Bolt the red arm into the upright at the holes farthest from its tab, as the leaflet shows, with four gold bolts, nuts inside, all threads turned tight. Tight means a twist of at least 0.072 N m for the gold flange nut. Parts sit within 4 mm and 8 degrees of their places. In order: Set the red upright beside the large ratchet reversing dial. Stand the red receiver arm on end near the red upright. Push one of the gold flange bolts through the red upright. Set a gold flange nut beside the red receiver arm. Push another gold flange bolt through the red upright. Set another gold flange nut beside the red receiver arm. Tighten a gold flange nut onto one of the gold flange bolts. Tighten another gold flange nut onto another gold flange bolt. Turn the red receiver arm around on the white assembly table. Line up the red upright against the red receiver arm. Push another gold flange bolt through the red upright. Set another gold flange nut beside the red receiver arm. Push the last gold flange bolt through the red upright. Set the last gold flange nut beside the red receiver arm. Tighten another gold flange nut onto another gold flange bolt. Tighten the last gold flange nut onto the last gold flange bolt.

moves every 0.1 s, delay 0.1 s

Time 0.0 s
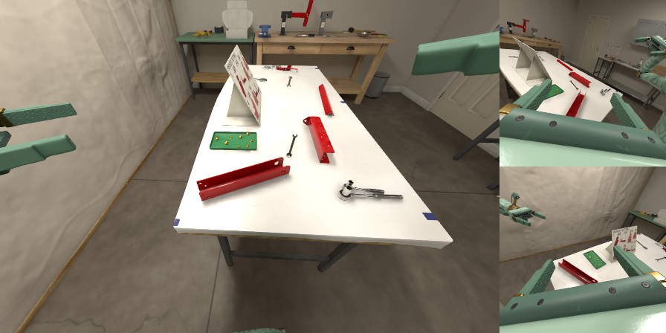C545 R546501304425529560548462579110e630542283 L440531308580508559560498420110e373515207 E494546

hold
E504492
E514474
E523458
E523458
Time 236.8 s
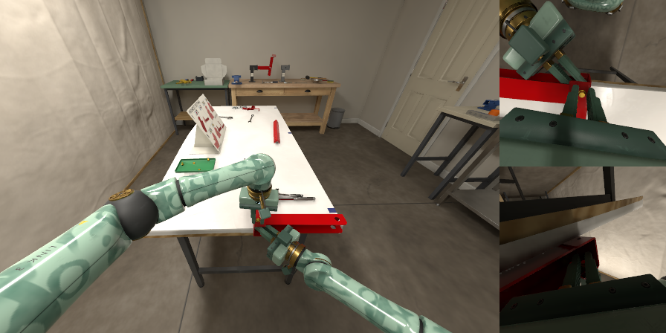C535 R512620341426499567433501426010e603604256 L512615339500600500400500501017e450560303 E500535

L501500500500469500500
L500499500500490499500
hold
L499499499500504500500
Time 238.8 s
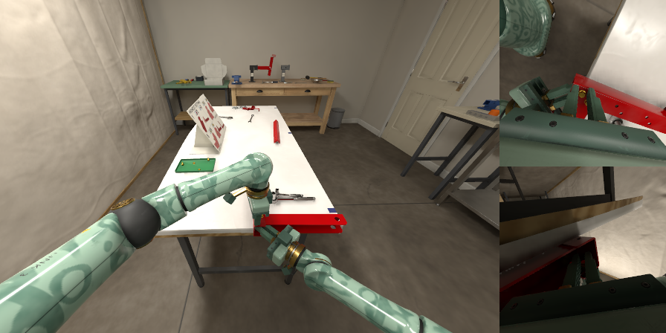C535 R512620341426499567433501426010e603604256 L511615340500600500471500596017e450565302 E500535

L502500498500446500500
L502499499499446500500
L502499499499445500500
L502499499500445500500
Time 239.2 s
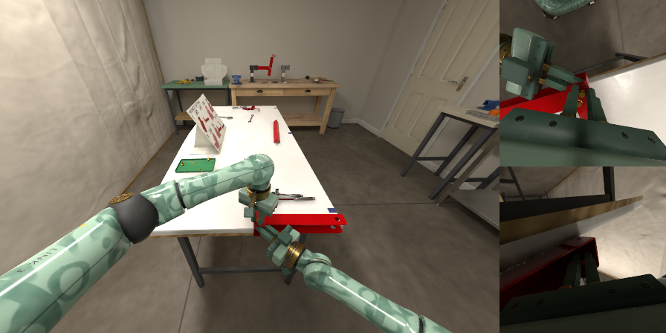C535 R512620341426499567433501426010e603604256 L512615340500600500409500542017e449561303 E500535

L503499499500446500500
L503499500500450500483
L501499500500468500500
L500499500
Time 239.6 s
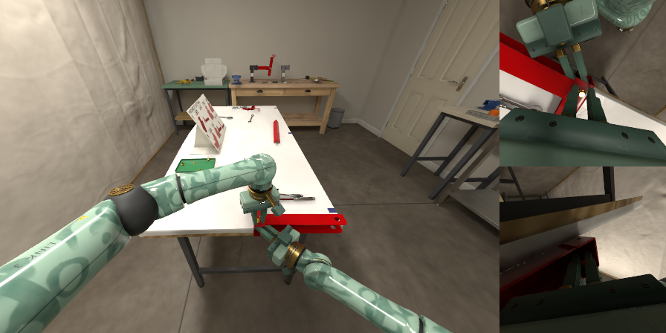C535 R512620341426499567433501426010e603604256 L513615339499600500407499463012e450557304 E500535

L499499500500499499500
hold
hold
L499499499500524501500
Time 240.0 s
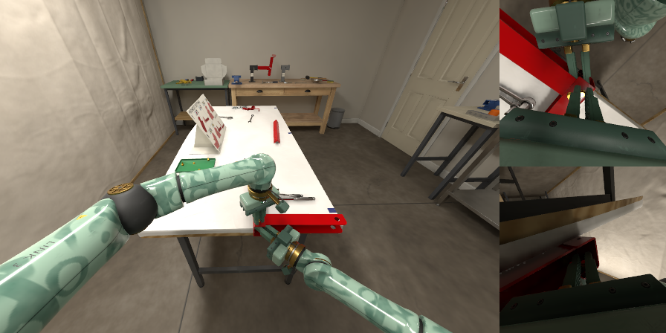C535 R512620341426499567433501426010e603604256 L513615339500600500411500454010e450557304 E500535

L498499499500547501500
L497499499500554500500
L497499499500554500500e498512497
L497499500500554500500
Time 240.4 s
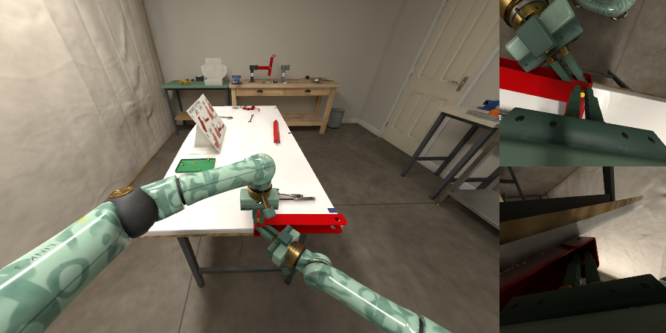C535 R512620341426499567433500426010e603604256 L512615339500600500400500509010e449559303 E500535

L497499500500554500500
L498499501500554500500
L498499501500555500500
L499499501500555500500
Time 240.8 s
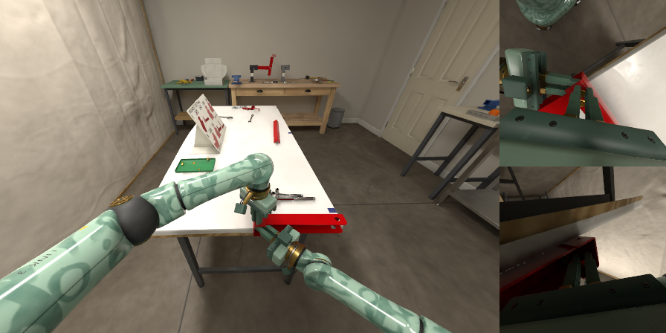C535 R512619341426499567433500426010e603604256 L511615340500600500439500579010e450564302 E500535

L499499501501551500510
L499499500501531500507
L500500499500511500500
hold
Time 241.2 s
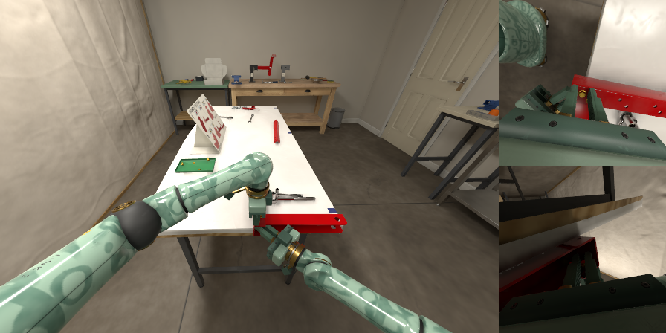C535 R512619341426499567433501426010e603604256 L511614341500600500503500600020e450566301 E500535

L500499500500496500500
L500499499500476500500
L501499497500456500500
L501499497500447500500
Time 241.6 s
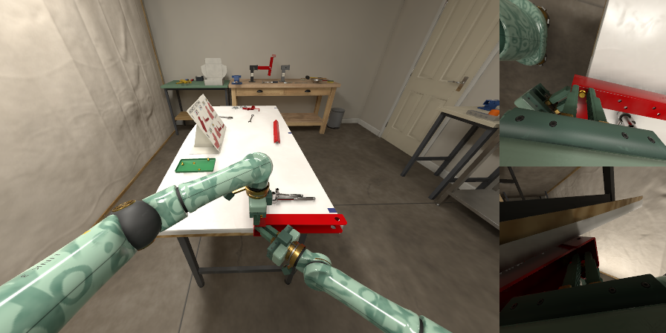C535 R512619341426499567433501426010e603604256 L511615341500600500490500599017e450565301 E500535

L501500498499445500500
L501500498499446500500
L502499498500445500500e500495501
L503499499500445500500
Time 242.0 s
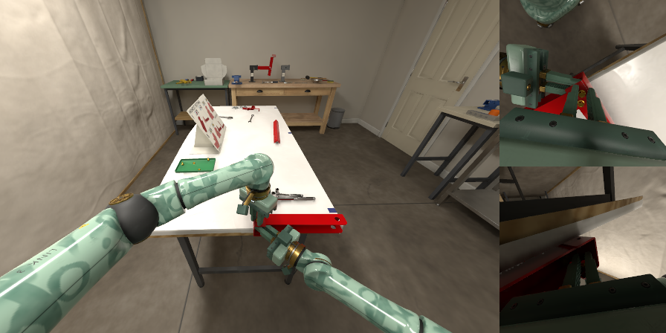C535 R512619341426499567433501426010e603604256 L511615339500600500420500560017e449562303 E500535

L503499499500446500500
L503499499500446500500
L502499500500449499483
L501499500500469499500
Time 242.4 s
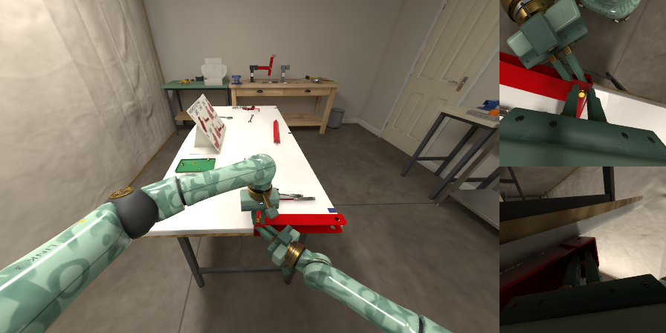C535 R512620341426499567433501426010e603604256 L512615339499600500402499481017e450559303 E500535

L500500500500489500500
hold
L499500500500504500500
L498500499500524500500
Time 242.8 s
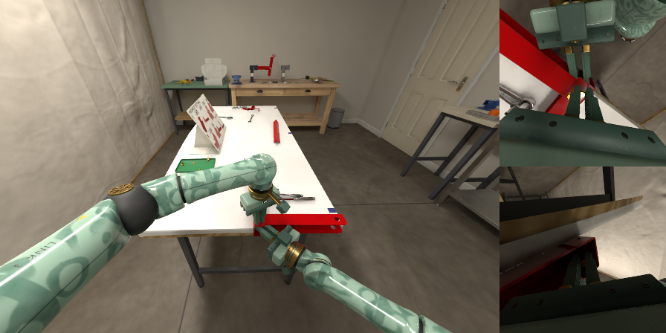C535 R512620341426499567433501426010e603604256 L513615339500600500411500454010e450557304 E500535

L497500499500545500500
L497500499500554500500
L497500500500554500500
L497500500500554500500
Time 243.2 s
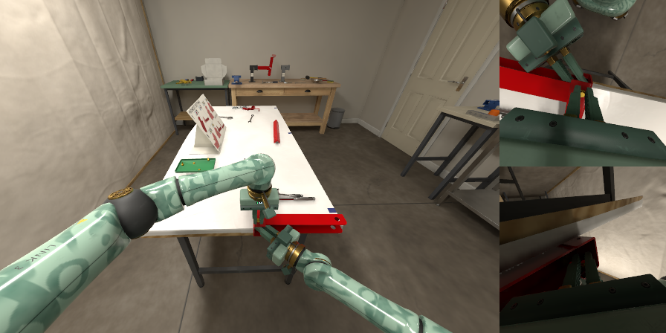C535 R512620341426499567433500426010e603604256 L512615339500600500400500508010e449560303 E500535

L497500501500552500500
L498500501500540501500
L499500500501526501500
L499500500501520500500
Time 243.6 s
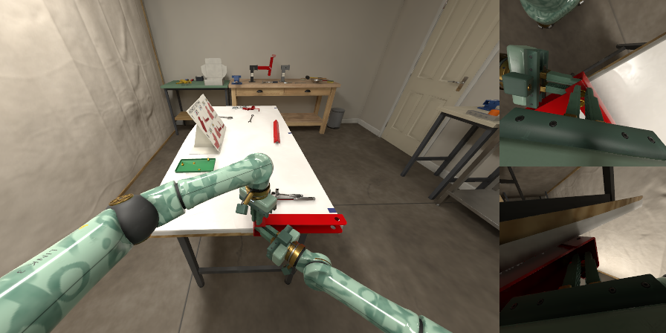C535 R512620341426499567433500426010e603604256 L511615340500600500431501573010e450563302 E500535

L499500500500519500500
R500500500500500500500 L500500499500492500500
hold
hold
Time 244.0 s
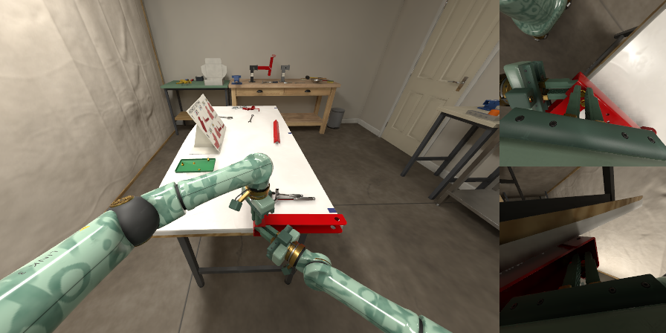C535 R512620341426499567433500426010e603604256 L511615340500600500441500581010e449563302 E500535

hold
hold
L500500500500510500500
L500500500500521500500
L499500501500525500500
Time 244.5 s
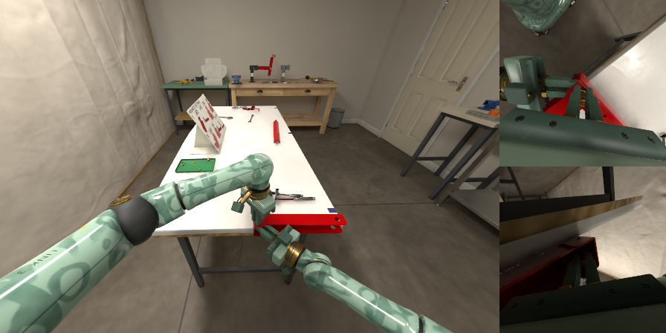C535 R512620341426499567433500426010e603604256 L511615340500600500443500582010e449563302 E500535

L500500501500524500500
L500500500500515500500
L500500500500506500500
hold
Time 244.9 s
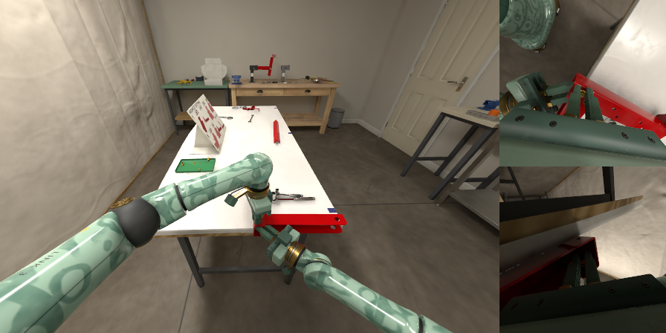C535 R512620341426499567433500426010e603604256 L511615340500600500470500595010e450564302 E500535

hold
L500500500500511500500
L500500500500522500500
L500500500501526500500
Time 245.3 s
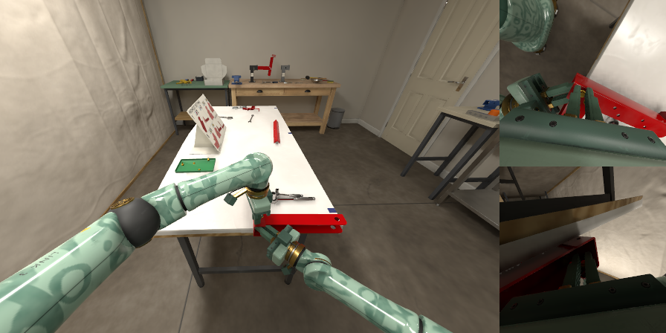C535 R512620341426499567433500426010e603604256 L511615341500600500477500597010e450564302 E500535

L501500500501524500500
L501500500500515500500
hold
L500500499500502500500
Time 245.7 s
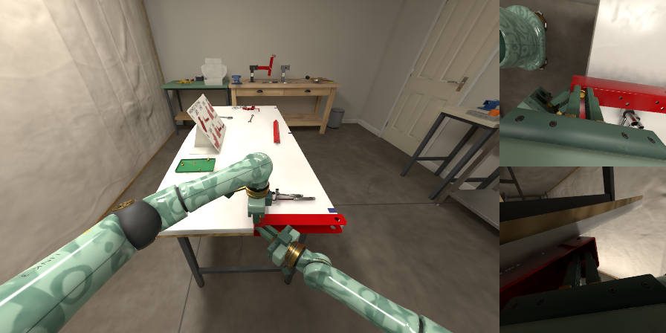C535 R512620341426499567433500426010e603604256 L511615341500600500508500600010e450565301 E500535

hold
L500500499500501500510
L500500499500500500507
L500499499
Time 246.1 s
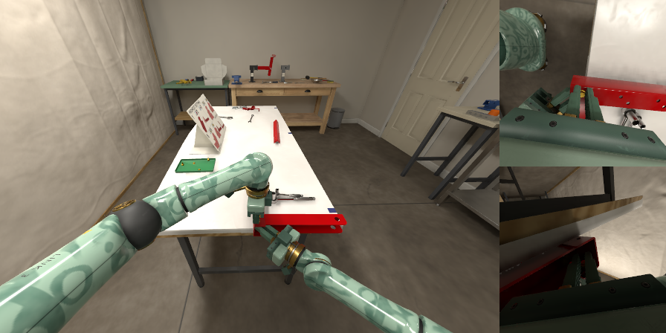C535 R512620341426499567433500426010e603604256 L511615341500600500510500600020e450566301 E500535

hold
L500499500500497500500
L500500499500477500500
L500500498500456500500
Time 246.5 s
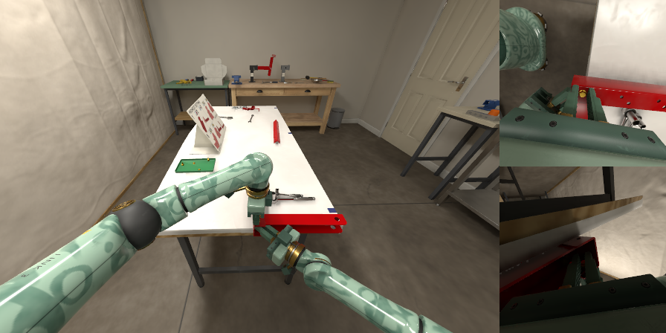C535 R512620341426499567433500426010e603604256 L511615341500600500507500600017e450565302 E500535

L501499498499447500500
L501499498499446500500
L502499498500445500500
L502500498500445500500
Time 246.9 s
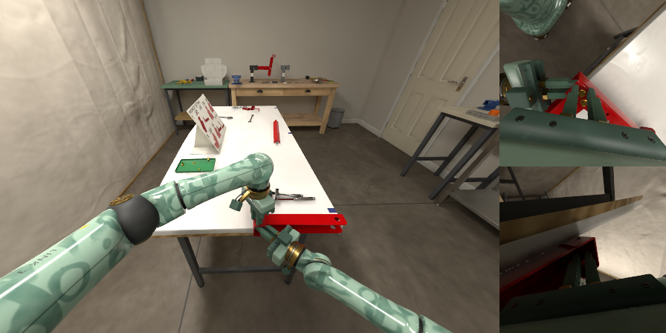C535 R512620341426499567433500426010e603604256 L511615340500600500438500578017e449562303 E500535

L502499498500446499500e500495502
L502499499500446499500
L502499500499445500500
L503500501499449500483
